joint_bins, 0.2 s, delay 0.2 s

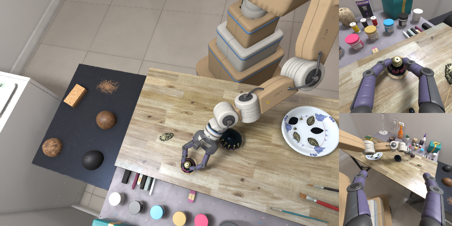R joints 96 17 -55 134 -72 -14 -138, 297 68 361, 24 82 -52, 96 -27 2, 126, tips 0 -74 146, 0 74 147. L joints 33 32 -18 70 -13 -43 138, 630 473 43, 76 24 -60, 29 -96 0, 23, tips 0 24 149, 0 -15 149. Torso joints 441. Camera 619 589 839, -2 -38 -92, -87 47 -17

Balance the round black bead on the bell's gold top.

128 128 128 128 128 128 128 255 128 128 128 128 128 128 128 128 128 128 128 128 128 85 128 131 127 128 123 128 128
